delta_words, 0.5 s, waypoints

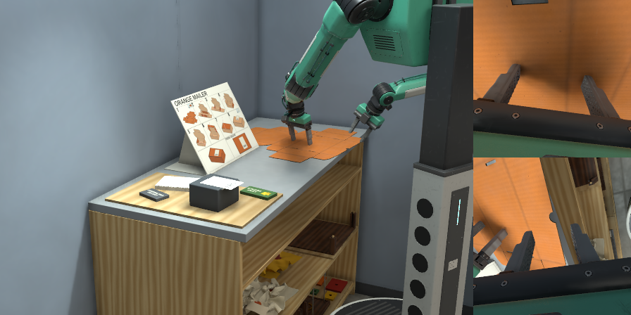R 487 661 2428, -40 87 30, 68 50 -53, 50. L 273 713 2540, 20 96 18, -68 0 74, 84. Base. Camera 730, 0 30 95, 100 0 0

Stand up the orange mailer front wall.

R left 15 down 44 away 46 ccw 3 L down 10 near 5 tipnear 1 open 1 B500500500
